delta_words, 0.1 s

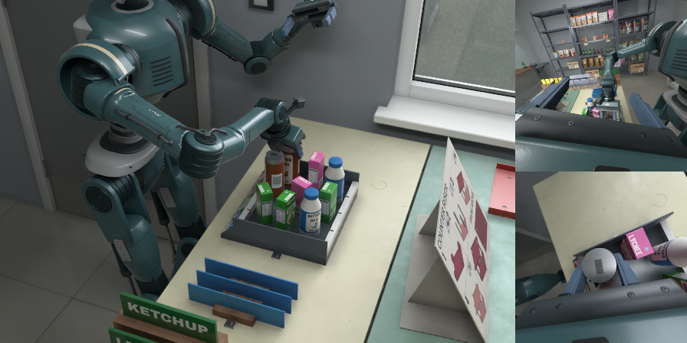R 78 1014 1468, 27 87 42, 84 1 -54, 48. L 119 718 1612, -31 7 -95, -88 36 32, 110. Base. Camera 1152, -1 59 80, 100 1 0

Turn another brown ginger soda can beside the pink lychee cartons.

R up 19 cw 2 close 3 B500500500
